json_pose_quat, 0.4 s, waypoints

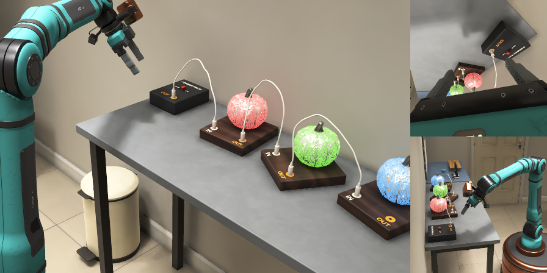R 683 267 1038, 35 -40 -84, 75 66 0, 110. Camera -341 -902 1624, 67 57 -48, 66 -75 3
{"arm": {"position": [0.683, 0.267, 1.038], "rotation": [0.255, 0.397, 0.874, -0.115], "gripper": 0.110}}

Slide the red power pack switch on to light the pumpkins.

{"arm": {"position": [0.623, 0.261, 1.044], "rotation": [0.271, 0.412, 0.860, -0.131]}}
